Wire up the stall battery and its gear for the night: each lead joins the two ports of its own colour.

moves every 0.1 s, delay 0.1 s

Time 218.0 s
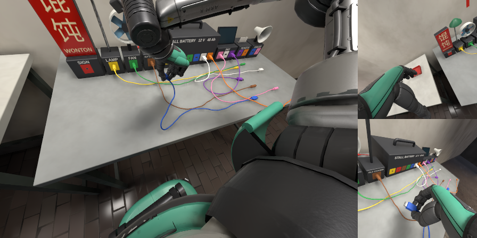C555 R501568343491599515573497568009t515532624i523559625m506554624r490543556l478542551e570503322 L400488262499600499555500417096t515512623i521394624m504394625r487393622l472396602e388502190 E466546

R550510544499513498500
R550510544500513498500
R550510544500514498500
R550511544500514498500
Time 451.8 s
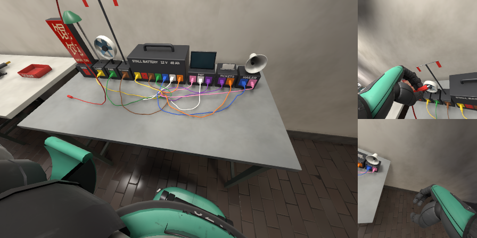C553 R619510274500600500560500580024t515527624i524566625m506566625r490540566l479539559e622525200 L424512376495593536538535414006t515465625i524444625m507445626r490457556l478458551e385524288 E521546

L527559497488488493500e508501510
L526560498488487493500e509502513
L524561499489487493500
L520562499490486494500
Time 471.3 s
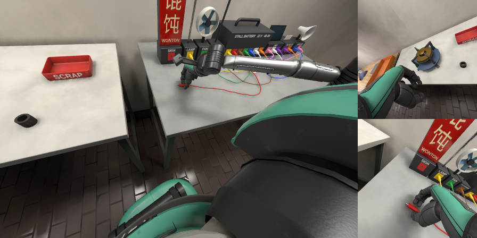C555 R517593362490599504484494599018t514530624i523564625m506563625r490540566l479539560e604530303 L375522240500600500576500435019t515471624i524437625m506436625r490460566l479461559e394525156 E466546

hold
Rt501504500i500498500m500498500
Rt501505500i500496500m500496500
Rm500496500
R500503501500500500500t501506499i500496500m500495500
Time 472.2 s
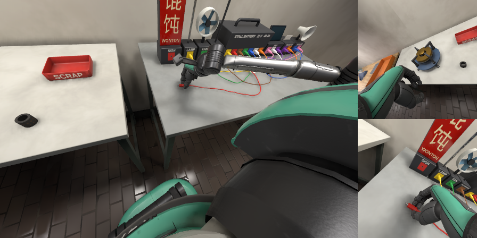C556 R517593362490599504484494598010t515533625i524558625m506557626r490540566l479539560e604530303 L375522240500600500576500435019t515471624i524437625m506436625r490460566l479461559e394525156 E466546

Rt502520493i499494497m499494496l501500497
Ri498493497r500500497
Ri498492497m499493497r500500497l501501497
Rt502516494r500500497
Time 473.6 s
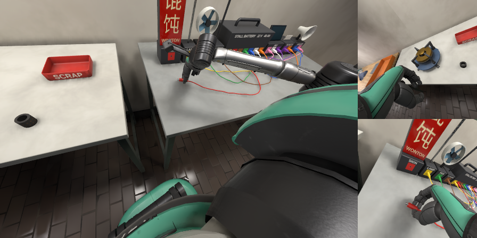C556 R516585363492599508524494597007t515536623i523559625m506557624r490541556l478542551e595544311 L375522240500600500576500435019t515471624i524437625m506436625r490460566l479461559e394525155 E466546

R494481505500530500500e461520524
R494484506500529500500e463501524
R493488507500525500500e472480522
R494493507500520500500e479466518
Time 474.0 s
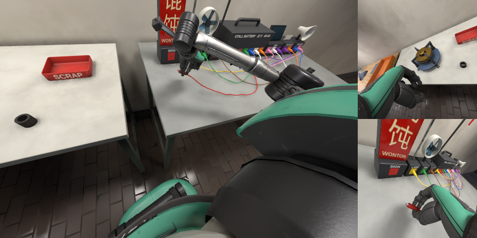C556 R514578365495599511561495579007t514536624i523559625m506557624r490543556l478542551e581545321 L375522240500600500576500435019t515471624i524437625m506436625r490460566l479461559e394525155 E466546

R495496507500518500500e483462514
R496499507500521500500e478463513
R495503509500525500500e473465512
R495506510500529500500e468471511
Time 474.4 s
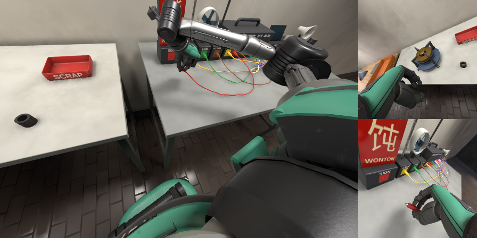C556 R512577368498599512581494558007t514536624i523559625m506557624r490543556l478542551e572530327 L375522240500600500576500435019t515471624i524437625m506436625r490460566l479461559e394524155 E466546

R496510509500530500500e467481509
R496514510500526500500e472489506
R495516513500519501500e474493505
R496512511500511501500e482496503
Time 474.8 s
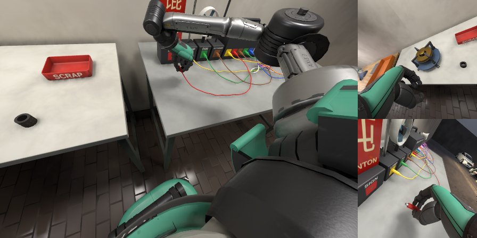C556 R510582373503599512597494522007t514536624i523559625m506557624r490543556l478542551e560524329 L375522240500600500576500435019t515471624i524437625m506436625r490460566l479461559e394525155 E466546

hold
hold
hold
hold
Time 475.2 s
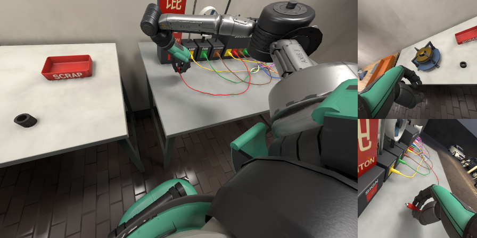C556 R509584375503599512599495516007t514536624i523559625m506557624r490543556l478542551e558524330 L375522240500600500576500435019t515471624i524437625m506436625r490460566l479461559e394524155 E466546

hold
R496500511500499500500e491497501
R493499522500498500500e483491501
R490498527501496500500
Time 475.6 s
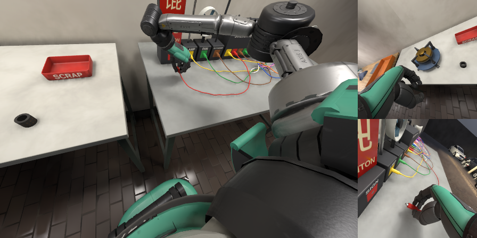C556 R508584378503599512598495517007t514536624i523559625m506557624r490543556l478542551e554522330 L375522240500600500576500435019t515471624i524437625m506436625r490460566l479461559e394524155 E466546

R490498527501496500500
R490499527501496500500
R491499526501497500500
R493499521
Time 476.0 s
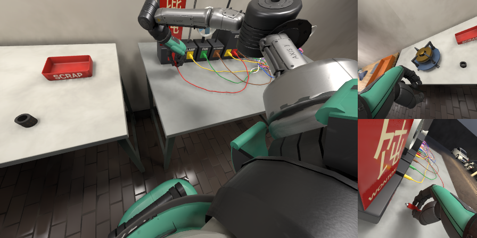C556 R504584389503599513597495522007t514536624i523559625m506557624r490543556l478542551e546523330 L375522240500600500576500435019t515471624i524437625m506436625r490460566l479461559e394524155 E466546

R494499516
R495499512
R496499509
R498498506
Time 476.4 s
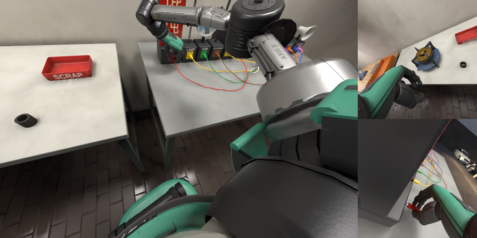C556 R502584396503599513597494523007t514536624i523559625m506557624r490543556l478542551e540524330 L375522240500600500576500435019t515471624i524437625m506436625r490460566l479461559e394524155 E466546

R498498503
R498498504t504515495
R498500504
R498500504
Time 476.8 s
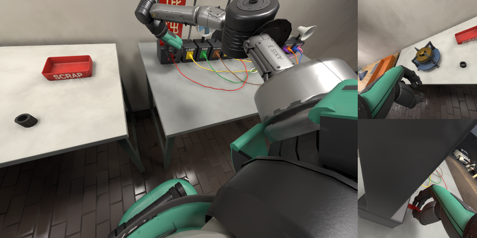C555 R501583397503599513597494523006t513536624i523558625m505557624r490543556l478542551e538524330 L375522240500600500576500435019t515471624i524437625m506436625r490460566l479461559e394525156 E466546

hold
hold
hold
R497500504t505520492i498489496m500490496
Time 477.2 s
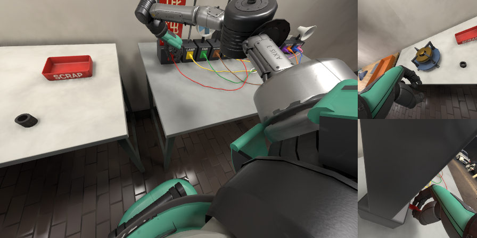C555 R501583397503599513597494523006t514536624i523559625m505557624r490543556l478542551e538524330 L375522240500600500576500435019t515471624i524437625m506436625r490460566l479461559e394525156 E466546

R496500506500499501500t505521491i498488495m500490495
R496500507t505522491
R496500508m500489495
R495501509
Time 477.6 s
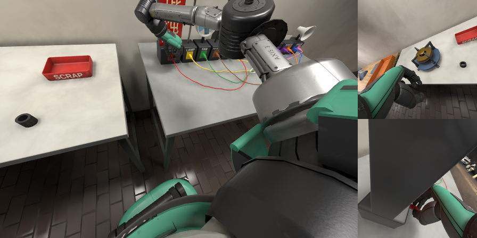C555 R501583399503599512597494523006t513537623i523558624m505558624r490543556l478542551e536524331 L375522240500600501576500435019t515471624i524437625m506436625r490460566l479461559e394525156 E466546

R494501510t505522491i499490496m501489495
hold
hold
R495500507
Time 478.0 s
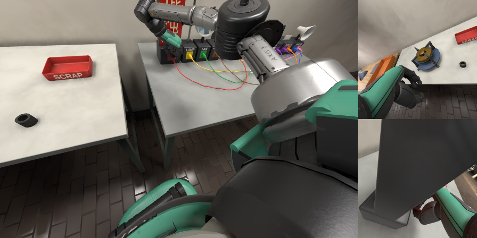C555 R500583400503599512597494523005t513539623i524559625m506559625r490543556l478542551e534525330 L375522240500600501576500435019t515471624i524437625m506436625r490460566l479461559e394525156 E466546

hold
hold
R499500501t503515494i498492498m500490496
R502500497t501505498i499497499m500497498
R502500496t499499500i500501500m500501500
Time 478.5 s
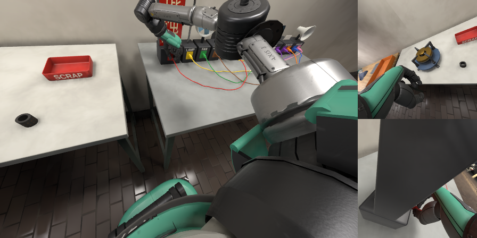C555 R501583399502599513597495523005t514539623i524559625m506559626r490543556l478542551e537524330 L375522240500600501576500435019t515471624i524437625m506436625r490460566l479461559e394525156 E466546

Rt499499500m500502500
R501494496t499498500i500501500m500502500
R502488494t499498500i500502500m500502500
R505481486t500493500i500506500m500505500r500499501l500499501
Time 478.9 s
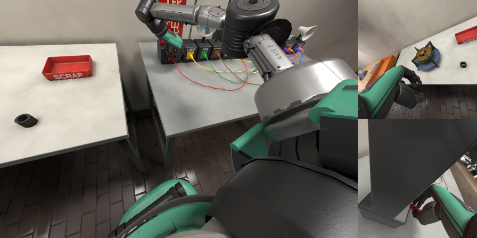C556 R501582397502599513597495524009t513537623i524561625m506561625r490543556l478542551e540523330 L375522240500600500576500435019t515471624i524437625m506436625r490460566l479461559e394524155 E466546

R509476476t501487501i500512500m500510500r500499502
R512468465t501485501i500512500m500511500r500498506l501498505e532474496
R514463457i500507500r500499504l501499504e532465491 Le500500500
R515460452499501499500t501494500i500503500r500498504l501498504e531462487
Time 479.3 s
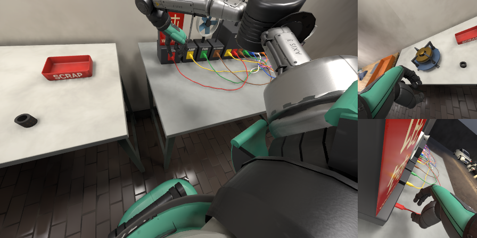C556 R505571386502599514597495524034t514524624i524573625m506572626r490541559l478540554e552513328 L375522240500600500576500435019t515471624i524437625m506436625r490460566l479461559e394524155 E466546

R516460450t501497500r500499505l501499503e529466485
R515461451e525467483
R514465454498501499500r500501503e520466480
R512469463r500500502l500500502e514468480
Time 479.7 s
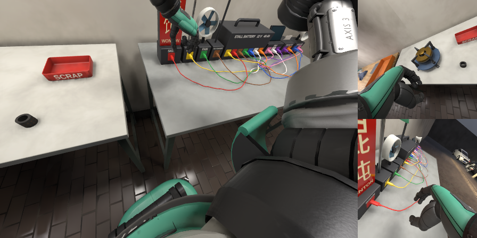C556 R511555366502599514597495523039t515520624i524574625m506574626r490540565l479539558e563499321 L375522240500600500576500435019t515471624i524437625m506436625r490460566l479461559e394525155 E466546

R509477472r500500501e509475483
R505487484e504486490
hold
hold
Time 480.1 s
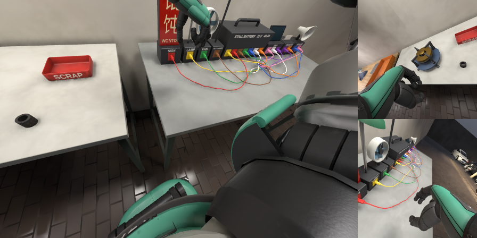C555 R514547357503599513597495523040t515520624i524574625m506574626r490540566l479538559e566492317 L375522240500600500576500435019t515471624i524437625m506436625r490460566l479461559e394525156 E466546

hold
hold
hold
hold
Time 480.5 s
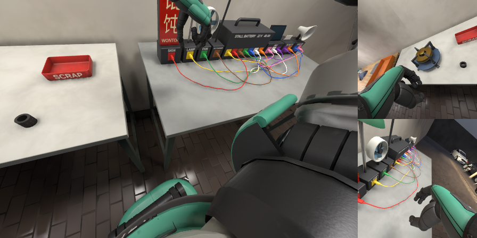C556 R514547357503599512597494522040t515519624i524574625m506574626r490540566l479538559e566492317 L375522240500600500576500435019t515471624i524437625m506436625r490460566l479461559e394525155 E466546

hold
hold
hold
hold
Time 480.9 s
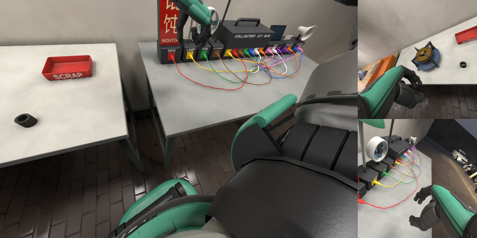C556 R514547357503599512597494522040t515519624i524574625m506574626r490540566l479538559e566492317 L375522240500600500576500435019t515471624i524437625m506436625r490460566l479461559e394525155 E466546

hold
hold
hold
hold
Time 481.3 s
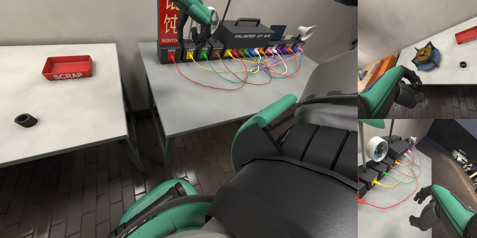C556 R514547357503599512597494522040t515519624i524574625m506574626r490540566l479538559e566492317 L375522240500600500576500435019t515471624i524437625m506436625r490460566l479461559e394525155 E466546

done
